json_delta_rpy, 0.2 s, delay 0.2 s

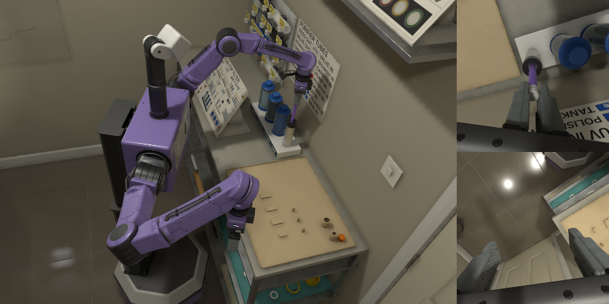R 380 -409 401, 0 0 -100, 0 100 0, 94. L 574 374 316, 1 0 -100, 4 100 0, 14. Base. Camera 374 -1027 1366, -4 70 -72, 99 13 7

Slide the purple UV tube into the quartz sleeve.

{"left": {"position": {"x": 0.0, "y": -0.1, "z": -25.7}, "rotation": {"roll": 0.0, "pitch": 0.2, "yaw": 0.0}, "grip": 0.00}}
